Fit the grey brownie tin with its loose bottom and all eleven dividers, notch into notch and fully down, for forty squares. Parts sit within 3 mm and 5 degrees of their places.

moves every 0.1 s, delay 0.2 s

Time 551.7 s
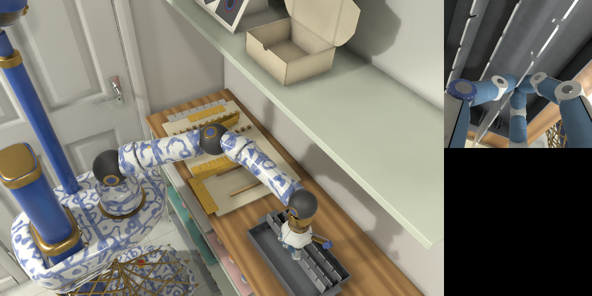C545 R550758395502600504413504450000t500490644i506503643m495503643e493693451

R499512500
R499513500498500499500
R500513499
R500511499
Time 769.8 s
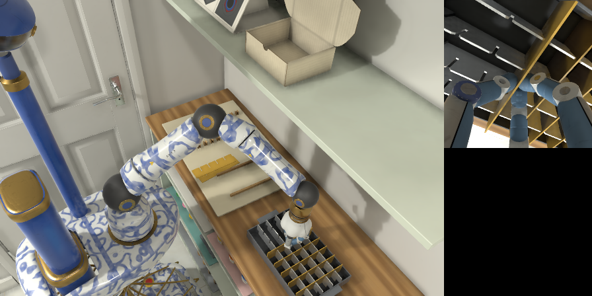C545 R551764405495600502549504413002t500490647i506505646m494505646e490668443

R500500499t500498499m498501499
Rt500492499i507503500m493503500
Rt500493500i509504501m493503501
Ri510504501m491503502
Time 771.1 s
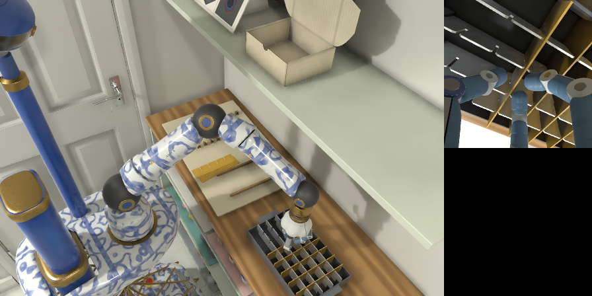C545 R551763405495600502549504413019t500478646i512510643m488509643e490668443

Ri525507508m475508507
Ri526507508m474508507
Ri528507508m472508507
R500500498t500498500i532509507m469510506
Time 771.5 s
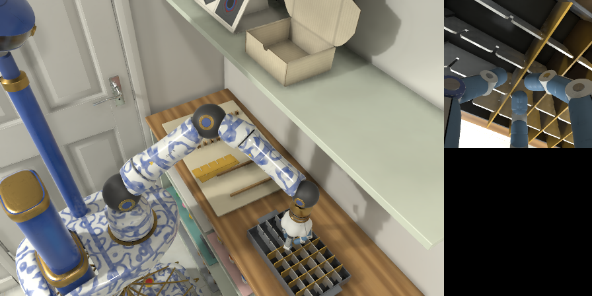C545 R551763405496600502549504413019t500478646i512510644m487509644e490668443

R500494498i534509507m468510506
R500487500500499500500i536510506m466510506
R497479508500497496500i537509506m464510506
R493480519500493491500i511504501m500501500
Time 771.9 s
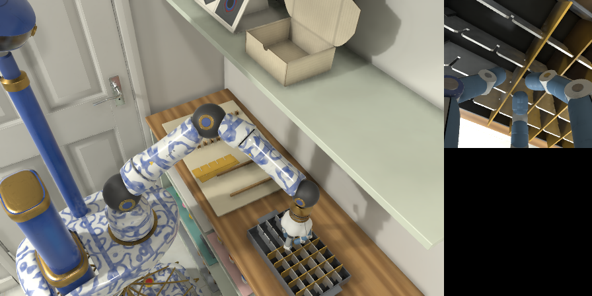C545 R551761405496600502549504413030t500476646i518511647m479512647e490668443

R488484531499489485500i484496497m518495497e461466517
R485491539498486481500i477494496m522493496
R483497544498485478500i481495496m514495497
R481499546498483477500i490497498
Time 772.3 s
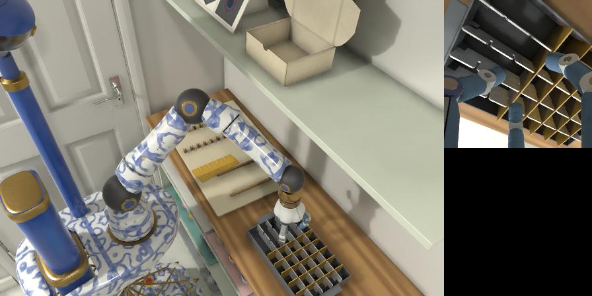C545 R548755414511599502559495419049t500476646i535516650m469516649e480658447

R480500548498481477500
R481500550497480479500
R481499548496480485500m501500500
R482499547496480490500
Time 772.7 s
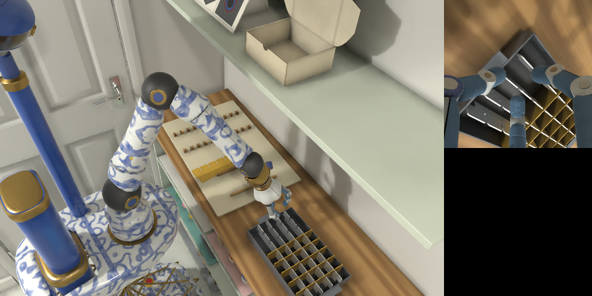C545 R542755434542591507572471437033t500476646i521512647m478512647e460643445

R483500550495478494500
R482500555495476497500
R482500558495475498500e494501515
R485500550496479499500e491502526
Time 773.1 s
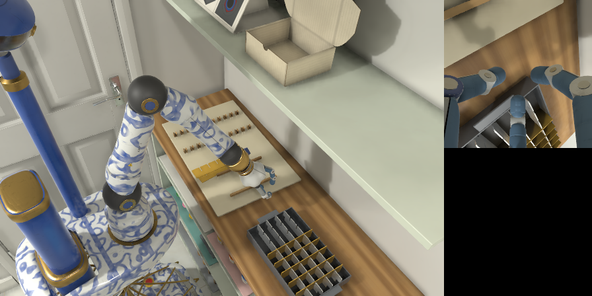C545 R535754455551585515582457463032t500476646i521512647m479512647e453637434

R488499541496482500500e489503529
R489499538496484501500e489504528
R486499548494481504500e486508536
R483499559490478505500
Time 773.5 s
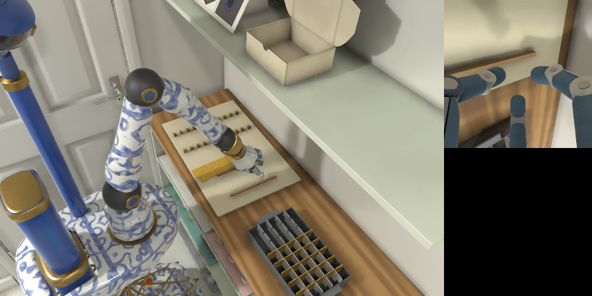C545 R528754475546586523589455491032t500476646i521512647m479512647e450638442

R481499561487477505500
R481500558487480503500
R484507547489484501500
R488514535492487499500
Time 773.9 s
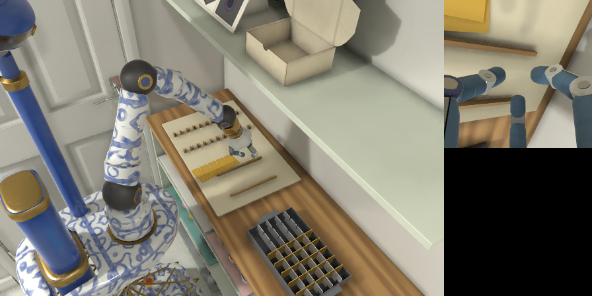C545 R522754495534591523590461520032t500476646i521512647m479512647e443643459

R494518519495491499500
R498516507497495499500
R499511501
R500504500500499500500
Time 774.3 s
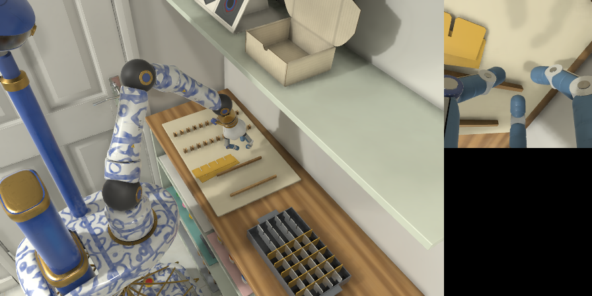C545 R517760510530594516584466543032t500476646i521512647m479512647e440650471

hold
hold
R503506498
R506512497
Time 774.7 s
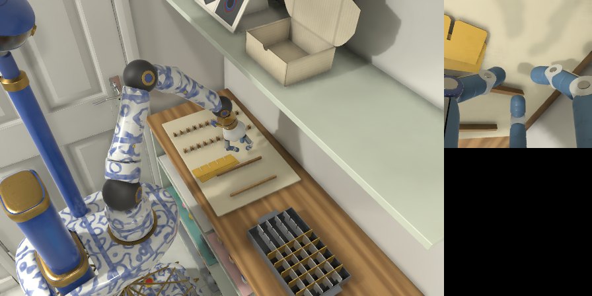C545 R517762510530594516583466544032t500476646i521512647m479512647e441651473

R506515498
R503514499
R500512500
R499509500
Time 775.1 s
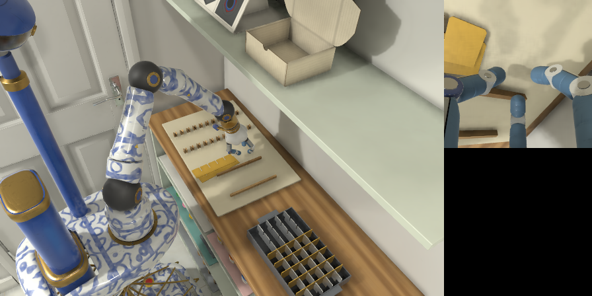C545 R519767509530594516583466544032t500476646i521512647m479512647e444653474

R500507500
R500505499
hold
R500501500
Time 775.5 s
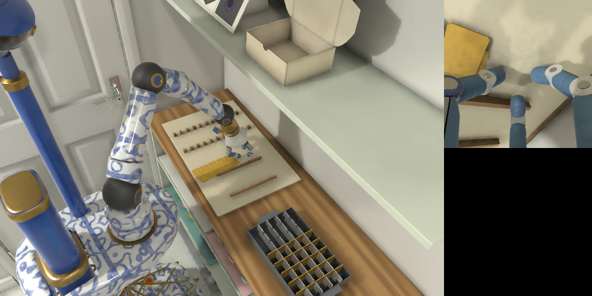C545 R519770509530594516583466544032t500476646i521512647m479512647e446655475

Rt500499501
hold
hold
R500502500
R500503500t500498501
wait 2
R501501501t500496502
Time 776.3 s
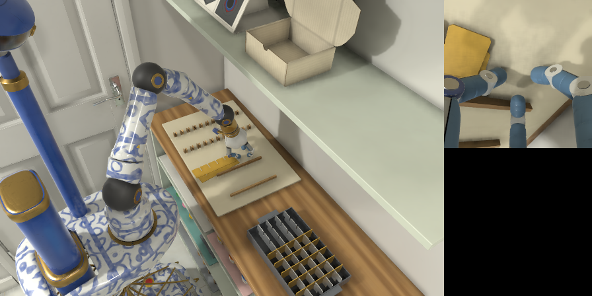C545 R519771509530594516583466544031t500478646i521512647m479512647e447655475

R501500500
R497500498t500496502
R493500496t500496501
R489500494
R487500493t500495501
R485501491t500495501
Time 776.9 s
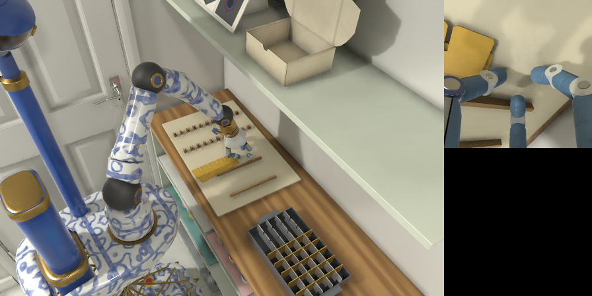C545 R518771508530594516583466544031t500478646i521512647m479512647e446654474

R484501490
R483501490t500494502
R484501490
R486501492t500494502
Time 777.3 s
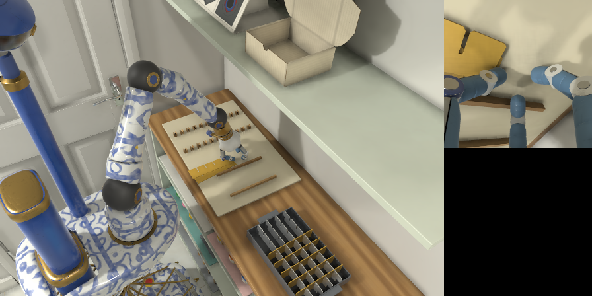C545 R512770505530594516583466544031t500477646i521512647m479512647e444651471

R489501494
R494499497t500493503
R498496499
R500491500
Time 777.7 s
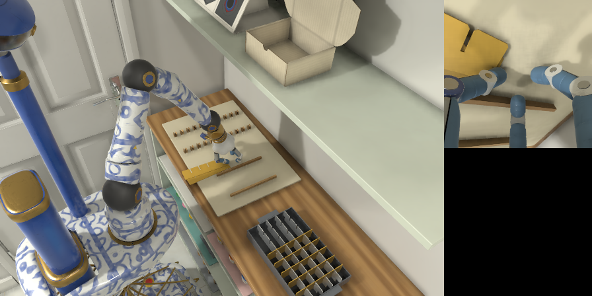C545 R507770502530594516583466544031t500477646i521512647m479512647e442648468

R500487500t500496501
R500483500t500502499e486496499
R498481499499500501500t500504498e484496498
R490480496497500505500t500505498e484494494
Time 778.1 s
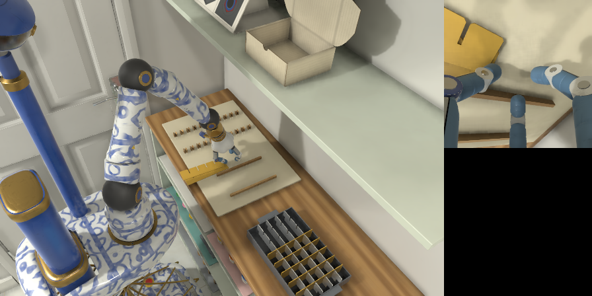C545 R506767501530594516583466544036t500471649i521512647m479512647e439647467

R481480491495500509500
R471483486494499512500
R464488483492498514500
R461491481491498515500
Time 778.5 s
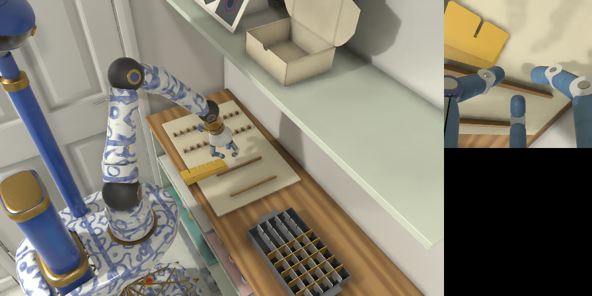C545 R502759499524596513585473545032t500475647i521512647m479512647e433644464

R462492481491499515500
R465493483492499514500
R470494485494499511500
R477496489495500508500
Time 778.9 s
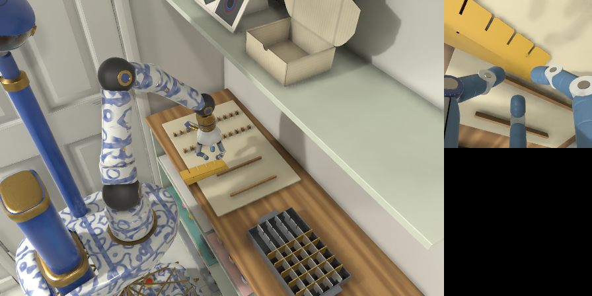C545 R486755492504600502587495549032t500476647i521512647m479512647e429640458

R483497491496500506500
R490498495
hold
R500500500500500501500
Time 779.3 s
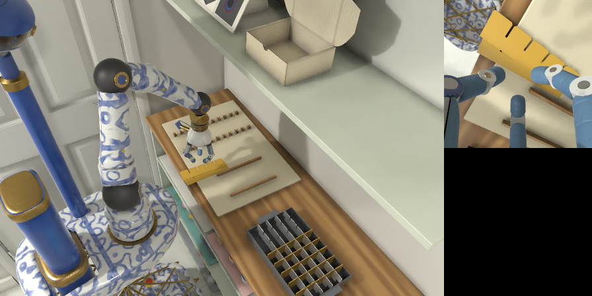C545 R476753487492600495587509549032t500476647i521512647m479512647e428639455

hold
hold
hold
Rt500492503i507504503m493504503
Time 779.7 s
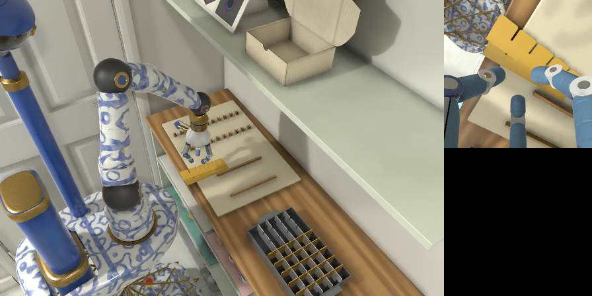C545 R475753486491599495586511549032t500476647i521512647m479512647e428639455

Rt500473506i523513505m477513505
Rt500458503i540523502m461523502
Rt500455498i542524497m458524497
Rt500469495i530517495m470517495
Rt500481495
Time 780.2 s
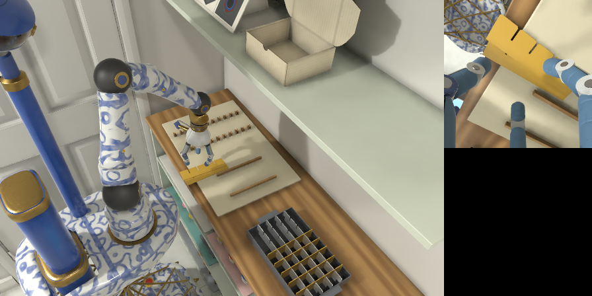C545 R475753486491599495586511549080t500451652i541524652m459524652e428639455

hold
Ri502501499
Rt500499500
Rt500507500i498499499m502499499
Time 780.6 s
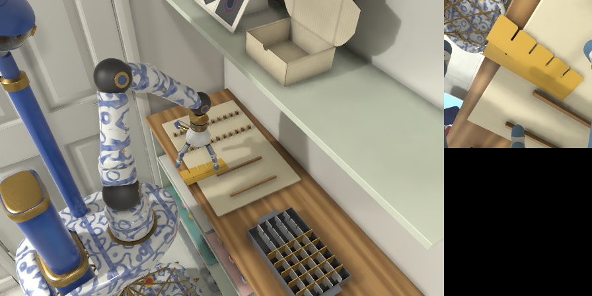C545 R475753486491599495586511549142t500418647i570540647m430540647e428639455

Rt500513501i493496500m507496500
R500501500t500512500i490494500m510495500
R500502500500501500500t500509500i490494500m510495500
R499502501t500506499i490495499m509495499e497502504
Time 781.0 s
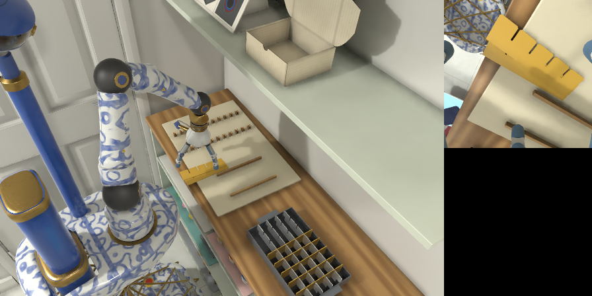C545 R475753486491599495586511549139t500424647i568539647m433539647e428639455

R499502501t500505500i491495500m509495500
R500503501500501500500t500505500i490494500m509494500
R500503500t500506500i489494500m510494500
R500503501500501500500t500507500i490494500m509494500
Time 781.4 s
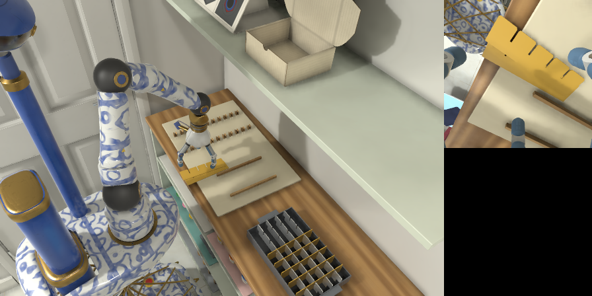C545 R475753487491599495587511548113t500434647i555532646m445532647e427639456

R500503501500502500500t500508500i490494500m510494500
R500504501t500508500i490494496m510494498
R500504501500502500500t500508500i490494493m510494494
R500504501500502500500t500508500i496497497m509495492
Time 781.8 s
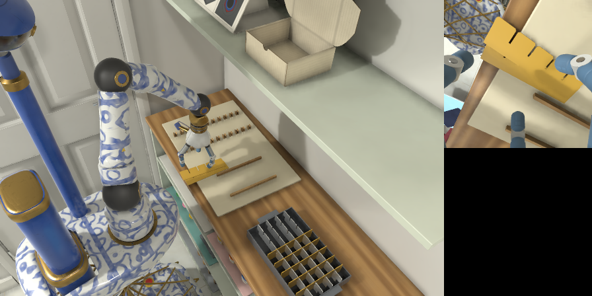C545 R475755487491599495588511547092t500441647i544526647m455526647e427640457

R500504501500502500500t500509500i496498495m505497494
R500505501500502500500t500511494
R499505502500502500500t500508494i499499499m501500499
R499505502500502500500t500508499i490494495m509495496
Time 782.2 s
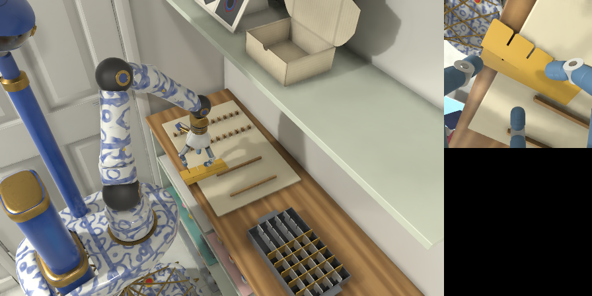C545 R475757487490599495589511544067t500453647i534519641m468518640e428641459

R500505502501502500500t500500499i500500499m500500499
R500505501501502500500t500503497i499500500m500500499
R500505501t500510494i493496497m507496497
R500504501t500501497i503502501m497502501
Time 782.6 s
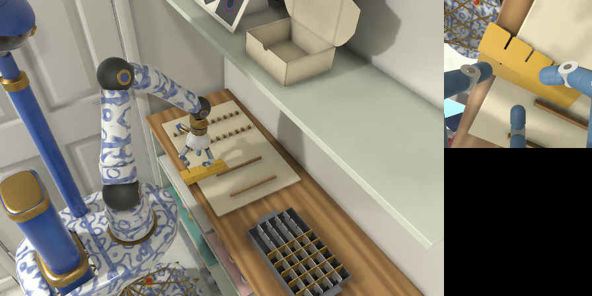C545 R474759488490599495590511542051t500462643i527516637m473516637e428642461

R500504501
R500503501t500495500
R499503501
R499503501
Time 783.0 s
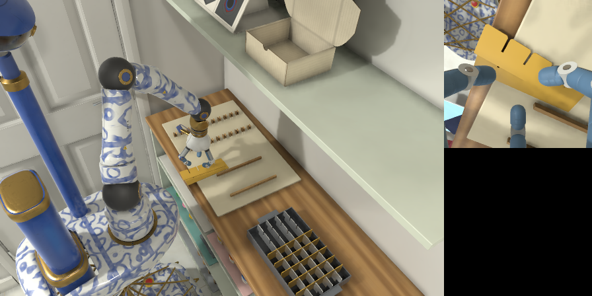C545 R474761489490599496591510541052t500465638i529517638m471517637e428643462

R500503501
R500502501
R500502501
R500502500
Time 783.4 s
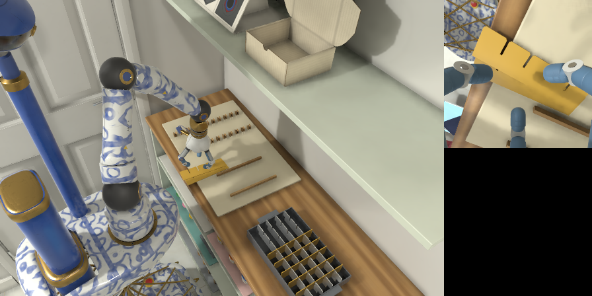C545 R474762489490599496591510541058t500463638i532519639m468519638e429643463

R500502500
hold
hold
hold
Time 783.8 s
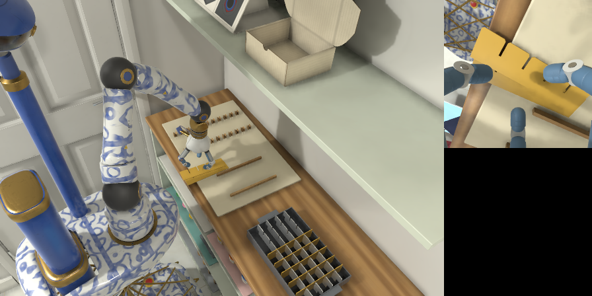C545 R474763489490599496591510541058t500463638i532519639m468519638e429644464

R500508501498500499500
R500516501
R500519501
R500516500
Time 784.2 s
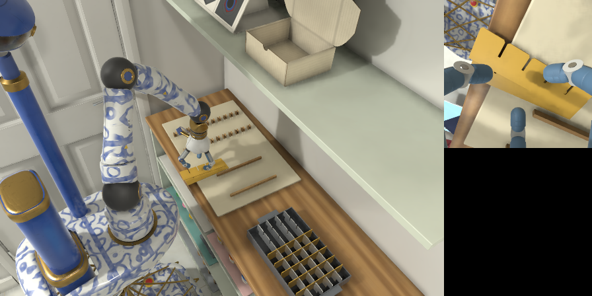C545 R474765489491599494591510541058t500463638i532519639m468519638e429644465

R500513499
R500511500
R500508500
R500506500
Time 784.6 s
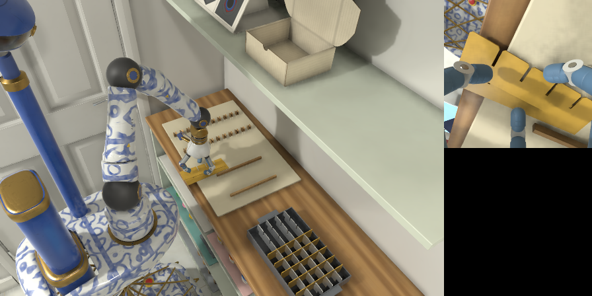C545 R474772490491599494591510541058t500463638i532519639m468519638e431648470

R501504500
R500504500499500500500
hold
Rm499501502
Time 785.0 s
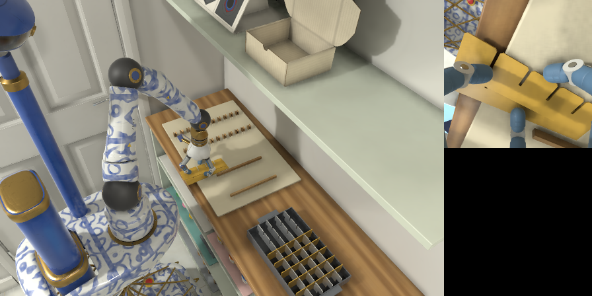C545 R474774490491599494591510541057t500463638i532518638m469518637e432649472

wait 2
Rt500503497i498500499m501500500
Rt500504498i495498499m505498499
Rt500505498i494497498m507497498
R500504499t500502500m505498499
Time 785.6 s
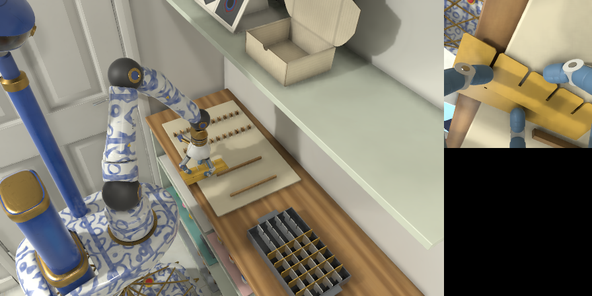C545 R474774490492599494591510540056t500465637i532518637m468518637e431649472

R500504499t500502500i496498499m503498499
R500504499t500501499i496498499m503499499
Rt500502499m503499499
hold
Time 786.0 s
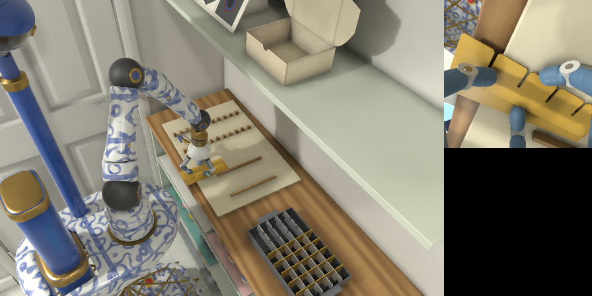C545 R474774490492599494591510540048t500468636i529516636m473515634e432649472

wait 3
R499503500
hold
R499502500
R499501499
R499499499
R499498500500500500500t500502497i494498497m505499497
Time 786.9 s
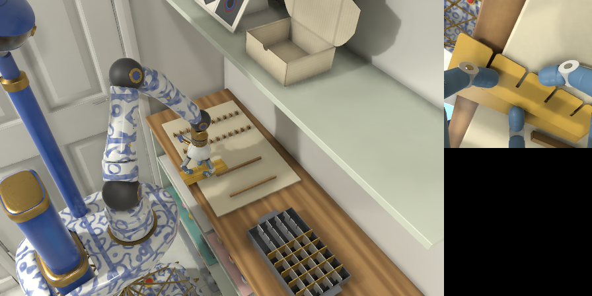C545 R474775490492599494591510540046t500470635i528515635m473514634e432650472

R499497500i495498496
R500496500
R500495500t500504498i492498496m508497497
R501493500
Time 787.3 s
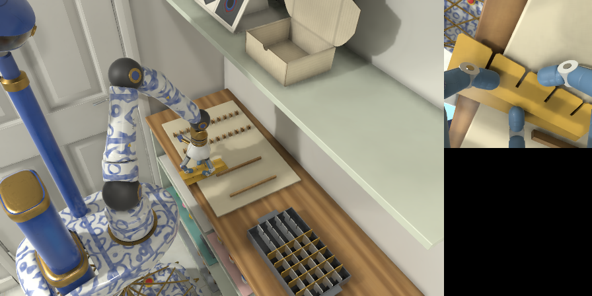C545 R474774490492599494591510540044t500471632i528514634m473514633e431649472

R500493500
Rt500501500
hold
R500500500
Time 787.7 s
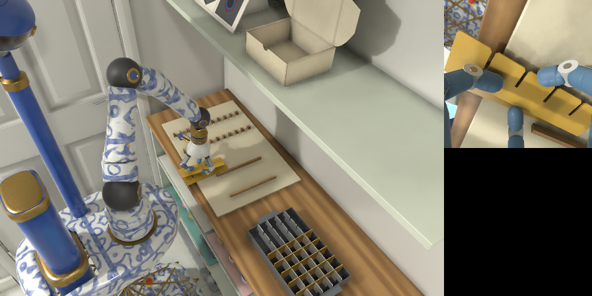C545 R474771490492599494591510540041t500475631i528513633m473512633e431648470

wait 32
R500493500
R501487499
R506481497499500499500
R513479494498499499500
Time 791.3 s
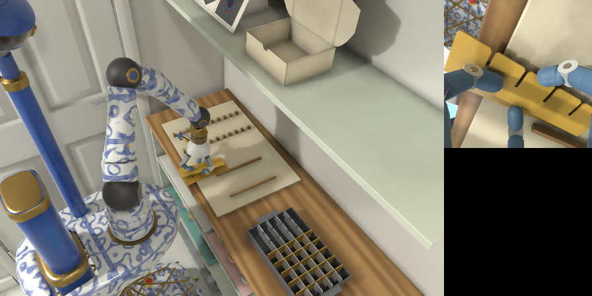C545 R474771490492599494591510540041t500475631i528513633m473512633e430647470

R525485489498498499500
R536493484497498498500
R545498480496498497500
R547499478496498497500
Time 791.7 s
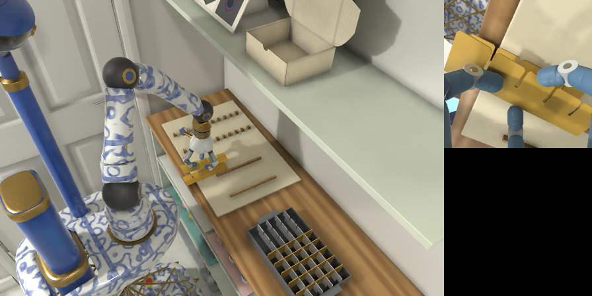C545 R479763487493599492590510542041t500475631i528513633m473512633e431645466

R548500478496497497500e522513512
R548500478496497496500
R546500479496497496500
R544500479496498496500
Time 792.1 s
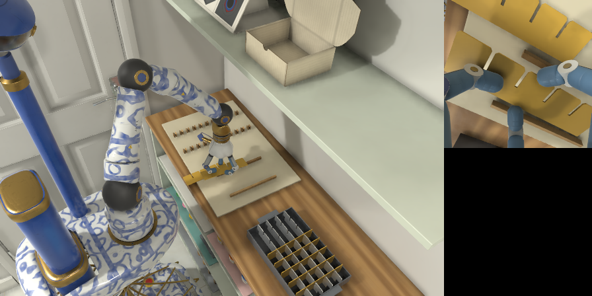C545 R498763478496599487589509544041t500475631i528513633m473512633e440649470

R539503482497498497500
R531506486497498498500
R519511491498499498500
R508515496498500497500
